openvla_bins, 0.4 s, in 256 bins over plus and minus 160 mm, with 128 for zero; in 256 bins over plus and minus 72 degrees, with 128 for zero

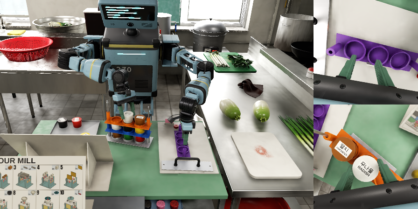R -151 55 1409, 16 95 26, -78 28 -56, 55. L 146 183 1403, -3 88 48, -4 -48 88, 46. Base. Camera 1733, 3 -88 -47

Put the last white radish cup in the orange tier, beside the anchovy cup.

128 135 132 128 128 128 113 128 128 128 128 128 128 106 128 128 128
